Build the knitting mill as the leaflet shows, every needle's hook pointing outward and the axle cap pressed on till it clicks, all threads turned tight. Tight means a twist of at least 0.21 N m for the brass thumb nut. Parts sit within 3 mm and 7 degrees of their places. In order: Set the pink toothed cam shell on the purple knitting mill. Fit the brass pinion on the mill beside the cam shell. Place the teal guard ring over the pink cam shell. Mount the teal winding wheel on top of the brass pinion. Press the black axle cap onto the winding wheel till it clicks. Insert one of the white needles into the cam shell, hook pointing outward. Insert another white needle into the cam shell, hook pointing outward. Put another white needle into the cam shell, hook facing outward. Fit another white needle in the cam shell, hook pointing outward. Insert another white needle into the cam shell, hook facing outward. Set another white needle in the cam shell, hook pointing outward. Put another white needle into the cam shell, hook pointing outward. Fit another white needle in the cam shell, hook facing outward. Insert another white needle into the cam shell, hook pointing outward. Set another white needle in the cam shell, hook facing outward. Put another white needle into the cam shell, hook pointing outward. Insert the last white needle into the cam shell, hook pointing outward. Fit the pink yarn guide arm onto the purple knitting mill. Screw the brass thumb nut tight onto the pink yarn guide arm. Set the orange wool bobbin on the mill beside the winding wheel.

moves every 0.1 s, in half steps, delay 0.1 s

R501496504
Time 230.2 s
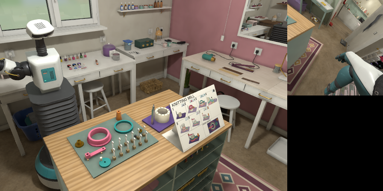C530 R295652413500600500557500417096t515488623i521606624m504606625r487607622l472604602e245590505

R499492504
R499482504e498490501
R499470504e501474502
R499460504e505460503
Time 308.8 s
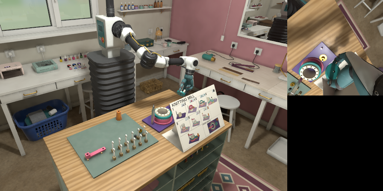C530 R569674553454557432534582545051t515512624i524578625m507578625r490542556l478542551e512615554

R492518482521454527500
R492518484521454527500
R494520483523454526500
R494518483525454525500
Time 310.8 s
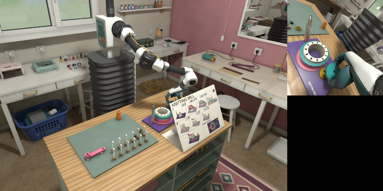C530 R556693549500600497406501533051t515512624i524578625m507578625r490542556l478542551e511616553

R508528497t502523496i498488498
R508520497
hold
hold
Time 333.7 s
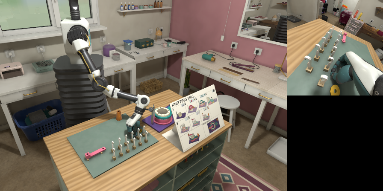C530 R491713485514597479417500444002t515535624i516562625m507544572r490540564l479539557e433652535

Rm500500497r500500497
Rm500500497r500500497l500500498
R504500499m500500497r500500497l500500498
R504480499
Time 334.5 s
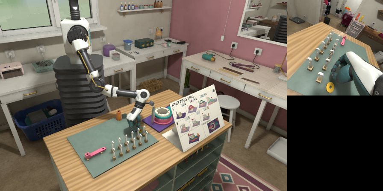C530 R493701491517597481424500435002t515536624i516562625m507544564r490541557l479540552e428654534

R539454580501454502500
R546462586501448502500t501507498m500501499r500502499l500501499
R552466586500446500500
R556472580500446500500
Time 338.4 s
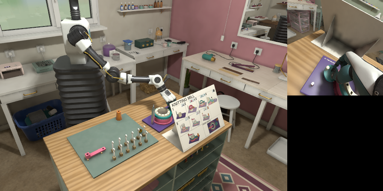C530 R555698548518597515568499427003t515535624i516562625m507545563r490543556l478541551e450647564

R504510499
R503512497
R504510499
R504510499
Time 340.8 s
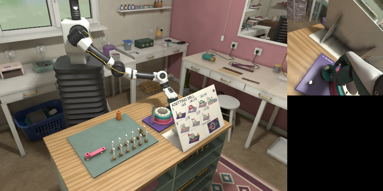C530 R555696548501600501568500426010t515529624i516564625m506544571r490540564l479538556e459639569

Rm500500502
R506502498m500500502l500500502
Rt500504500i500495500m500499502
hold
Rt500504500i500495500m500500501
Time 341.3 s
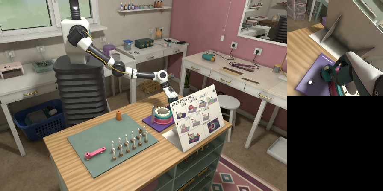C530 R555695548500600500568500427007t515531624i516562626m506543574r490540566l479539559e459638569

Rt500504500i501495500
Rt500504500i501495500
Rt500504500i501495500
Rt499504500i500495500
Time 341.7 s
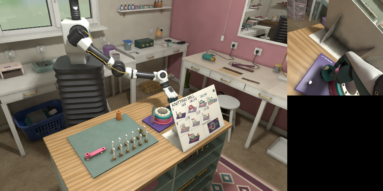C530 R555695548500600500568500427000t515535624i516557626m506544574r490540566l479539559e459638569

Rt499504500i500495500
R504504499t500504500
R504508499t500504500
R504512499t501503499i501496499
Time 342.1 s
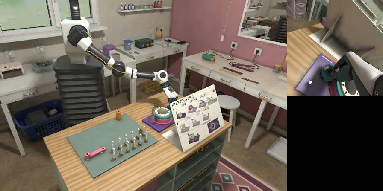C530 R555695548500600500568500426000t515539624i517552626m506544574r490540566l479539559e459639569

R506514498t501504498i501494498m500500498r500500498l500501499
R506514498t501504498m500500497r500500497l501501498
R504514499m500500497r500500497l501500497
R502516499t501508498i502492497m500500497r500500497l500500498
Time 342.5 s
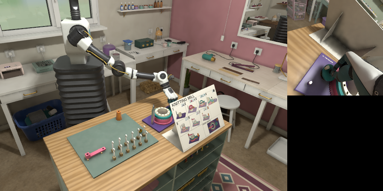C530 R555697548501600500568499427000t515539624i517550625m506544572r490540564l479539558e460638569

R502520499m500500497l500501498
R502524499i501492497r500501498
R501528502
R501532502m500500499
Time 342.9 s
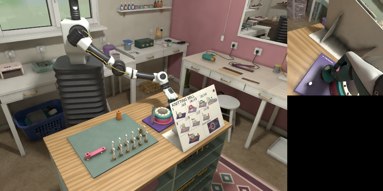C530 R555698548502600499568498427000t515539624i517550625m506544569r490541561l479540555e461637569

R500534500
R499540503
R508506497500500500500
hold
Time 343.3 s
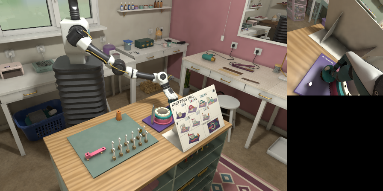C530 R556698547502600499568498427000t514539625i517549625m506544568r490541561l479540555e461636569

hold
Rl500500499
hold
hold
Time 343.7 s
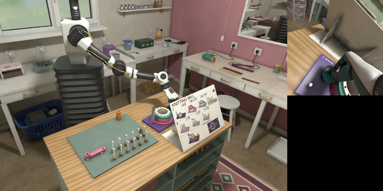C530 R556697548502600499568498427000t514539624i517550625m506544568r490541561l479540555e461637569

R504486494501502502500t502509497
R499464485501504502500t502505498i501497499m500500501r500500501l500500501
R486462452500516500500t501498499i499505500m500500504r500499503l500500502
R468474416500528500500t501493500i499510500m500500506r500498504
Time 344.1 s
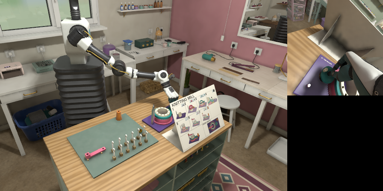C530 R555692545502600499566498425000t515540624i517551625m506544569r490541561l479540555e459639567

R460482399501534502500i498510500l500500502
R457488396501534502500r500500502
R456494399501534502500l500500502
R452494400501536502500t500499500i500501500
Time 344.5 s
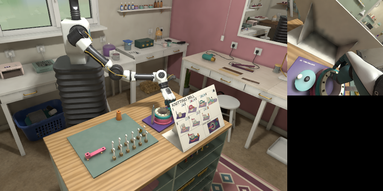C530 R547688527501600499548499412004t515533624i516560625m506544574r490539565l478540557e456642559

R450494401500538500500l501499502
R447498404500536500500
R443498405501536502500l500499501
R441498404501536502500
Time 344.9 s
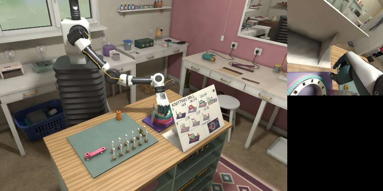C530 R535687506501600499523499403005t515533624i516561625m506544574r491540566l479539559e451644547

R437498407501538502500
R436498410501538502500
R433500413501536502500
R429500412501536502500
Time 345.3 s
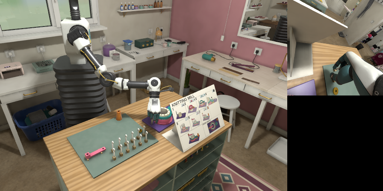C530 R521686486501600500495500400005t515532624i516561625m506544574r491540566l478539560e446643534

R427502415501536502500
R426502417500538500500
R423502420500536500500
R422502425501536502500
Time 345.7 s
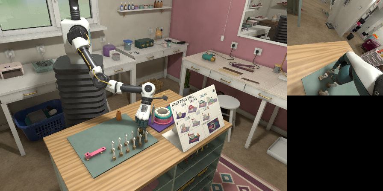C530 R504686468501600500467500406005t515532624i516561625m506544574r491540566l478539560e438641521

R420504425501536502500
R419506428501536502500
R418508430501536502500
R421510434500534500500
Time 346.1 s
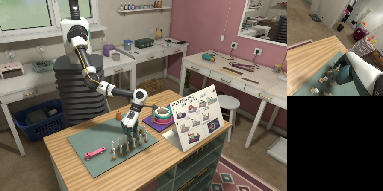C530 R483686450500600500440500420005t515532624i516561625m506544574r491540566l478539560e427634507

R427512440500530500500
R437516449500526500500
R458528463501518502500
R480540477501510502500
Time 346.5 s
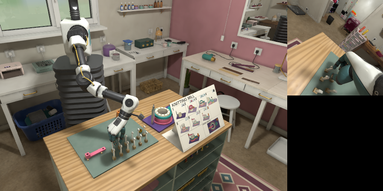C530 R468688440501600500426501433005t515532624i516561625m506544574r491540566l478539560e421630501

R498540488500504500500
R504532492
R506518494
hold
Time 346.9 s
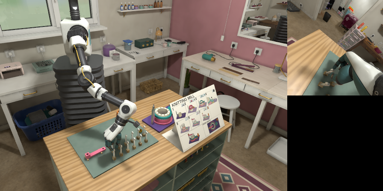C530 R465695438501600501423501436005t515532624i516561625m506544574r491540566l478539560e423632504

hold
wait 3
R506502494t499504500i500496500
R504500494501502502500
Rt500504500i500496500
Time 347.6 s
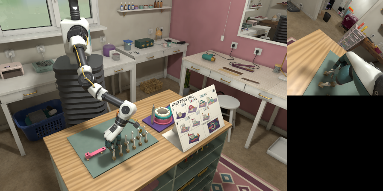C530 R465695438501600500423501436004t515533624i516560625m506544574r491540566l478539560e423633504

Rt500504500i500496500
Rt500504500i500496500
Rt500504500i500495500
Rt501502499i501497499
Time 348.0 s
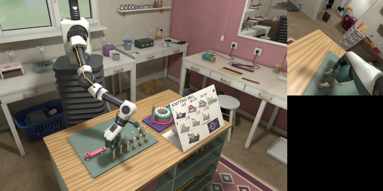C530 R464695438500600501422500437000t515538624i516556626m506544574r491540566l478539560e424632504

Rt501506498i501493497m500500498r499501498l501500498
Rt501508497i501492497m500500497r500500497
Rt501510497i501492497m500500497r500500497l501500497
Rm500500497r500500497
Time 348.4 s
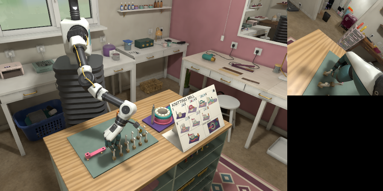C530 R464695438500600501422500437000t515538624i516554625m506544572r490540563l479539558e424632504

Rt501509497m500500497r500500497l501500497
Rm500500497r500500497
hold
Rm500500497r500501497l500500498
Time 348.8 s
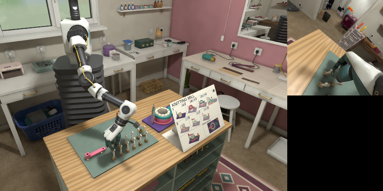C530 R464695438500600501422500437000t515539624i516554625m506544568r491540560l480539555e424632504

hold
R508504491
R507504489m500500497r499501498l500501499
hold
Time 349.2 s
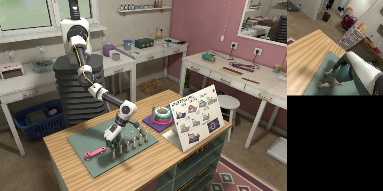C530 R464695438500600501422500437000t515539624i516554625m507544566r491541558l479539553e424632504

hold
R506480494m500501498r500502499l500501499
R508454493
R510426492500498500500
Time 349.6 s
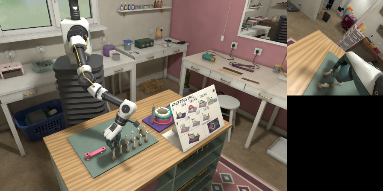C530 R465690437500600500423500437000t515539624i516554625m507545563r490543556l478541551e421630501

R516414499500494500500
R540414508501480502500
R568424515501464502500
R587442522501454502500
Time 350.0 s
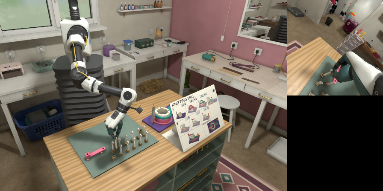C530 R469673439500600500430500429000t515539624i516554625m507545562r490543556l478541551e416621494

R595458525501448502500
R594472528501444502500
R589480532500444500500
R583486535499444498500
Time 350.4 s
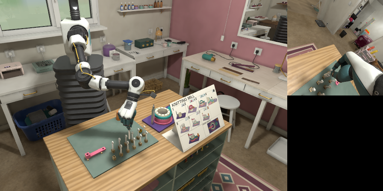C530 R487664446498600500463499407000t515539624i516554625m507545562r490543556l478541551e423624498

R578490537497446499500
R573494541498446501500
R571496544500444500500
R568498545499444498500
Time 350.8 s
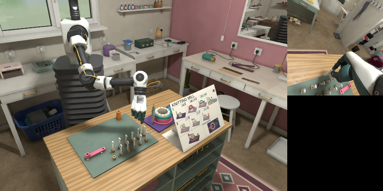C530 R502661455498600498503498400000t515539624i516554625m507545562r490543556l478541551e426628502

R564500548499444498500
R557502551500446500500
R554504554499446498500
R550506555499444498500
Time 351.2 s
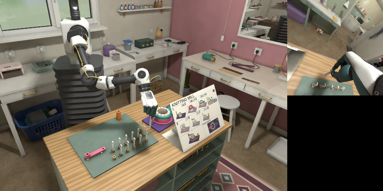C530 R515661467499600497544498410000t515539624i516554625m507545562r490543556l478541551e428631505

R544506557499444498500
R542506562502444499500
R538508563502446499500
R535508566501446497500
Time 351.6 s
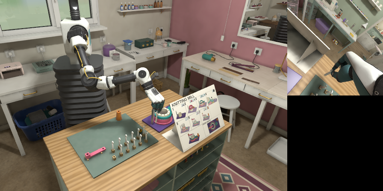C530 R524662482501600497580497440000t515539624i516554625m507545562r490543556l478541551e427634507

R531510568499446498500
R525512570499444498500
R521512571501444497500
R518514574502444499500
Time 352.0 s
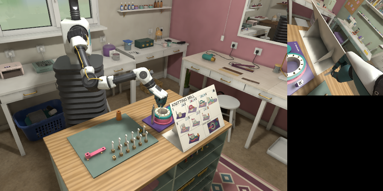C530 R529663496504600497596496473000t515539624i516554625m507545562r490543556l478541551e427636508

R515514577502444499500
R512516580502444499500
R508516582501446497500
R503518583501446497500
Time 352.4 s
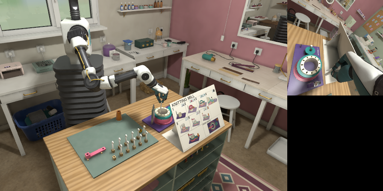C530 R531666514505600499599495514000t515539624i516554625m507545562r490543556l478541551e429639512

R499520580502448499500
R497520575502454499500
R497522566502458499500
R495524554502466499500
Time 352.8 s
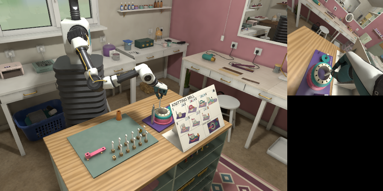C530 R530670532506600502587494549000t515539624i516554625m507545562r490543556l478541551e431642518

R496524539502476499500
R499526522501486502500
R502524506
R504516499t502508498l500501499
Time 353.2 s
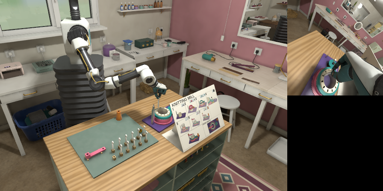C530 R529675539505600503578494562000t515539624i516554625m507545562r490543556l478541551e433645523

hold
hold
hold
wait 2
R504500499
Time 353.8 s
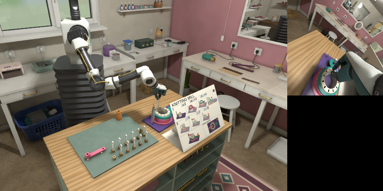C530 R529676539505600503578494562000t515539624i516554625m507545562r490543556l478542550e433646524

hold
hold
R504502499
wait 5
R501504497500498500500
R499504496
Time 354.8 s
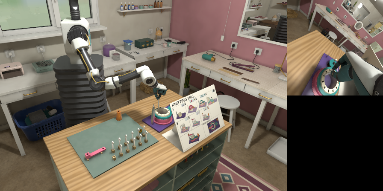C530 R529676539505600503578494562000t515539624i516554625m507545562r490543556l478542550e433646524

hold
hold
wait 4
R503504497
R505504496500498500500
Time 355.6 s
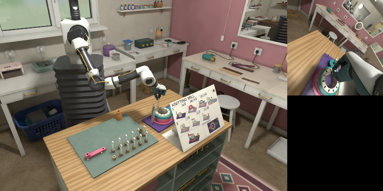C530 R528676539505600503578494563000t515539624i516554625m507545562r490543556l478542550e432646523

R505504496
R505504496
hold
R504506499
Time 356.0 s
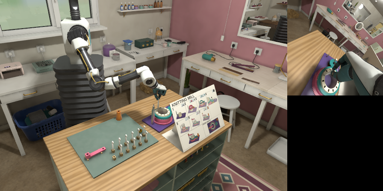C530 R529677539505600503577494564000t515539624i516554625m507545562r490543556l478542550e433646523

R504508499
R503510497
R503510497
R504510499
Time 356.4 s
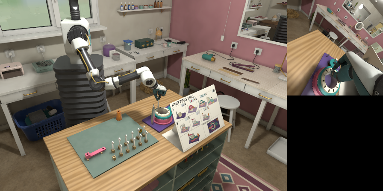C530 R529678539505600503577494564000t515539624i516554625m507545562r490543556l478542550e433646524

R504510499
R504512499501500502500
R504512499
R506512498499500503500
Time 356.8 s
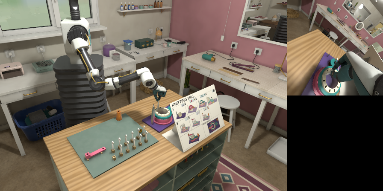C530 R529680539505600503577494564000t515539624i516554625m507545562r490543556l478542550e433646524

R506512498
R504512501499500503500
R504514499
R503514497
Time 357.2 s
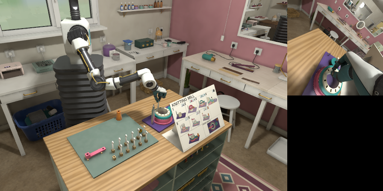C530 R529682539503600502577496564000t515539624i516554625m507545562r490543556l478542550e434647526

R503512497
R504512499
R504514499
R504514499
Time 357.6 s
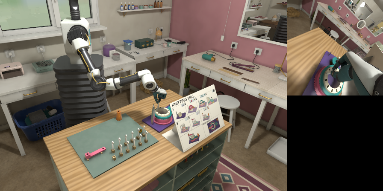C530 R529684539503600502577496564000t515539624i516554625m507545562r490543556l478542550e434648527

R503514497
R503512497
R503510497
hold
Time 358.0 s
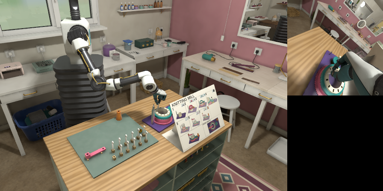C530 R529687539503600502577496564000t515539624i516554625m507545562r490543556l478542550e434648528

hold
Rt501506498i501494498
Rt500502499i500498499
R504504499t500499500i500501500
Rt500497500i500503500
Rt500495500i499505500
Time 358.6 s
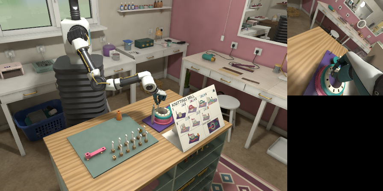C530 R529687539503600502577496564000t515537624i516556625m507545562r490543556l478542550e434648528

Rt500494500i499506500m500499505r500498504l501498504
Rt500496500m500499504l500499503
Ri500502500m500499508r500498507l501498505
R503498497m500500505r500500504l500499503
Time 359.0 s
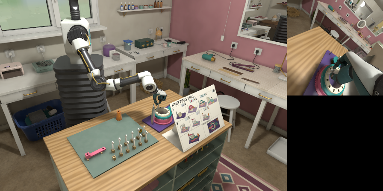C530 R529687539503600502577496564006t515532624i515561625m507544566r490541559l478540554e434648528

R503478497r500500504
R501458496500504500500m500500502l500500502
R484456482500520500500m499500502r500500502
R461468466501538502500m499500502r500500502l501500502
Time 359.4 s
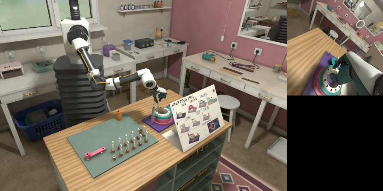C530 R529681539504600502579496561006t515532624i516562625m507544571r490541564l478539557e433647526

R448482458501550502500m500500502
R447494454501556502500r500499501l500500502
R449500454501556502500l500500501
R453502453501556502500m500500501
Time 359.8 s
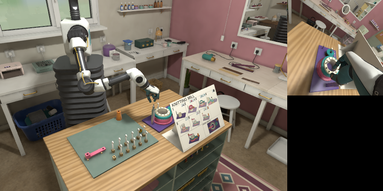C530 R517677529503600501596497527006t515532624i516562625m506544574r490540566l479539559e418645513

R454504452501556502500
R456504449501556502500
R455504447501558502500
R457506447501558502500
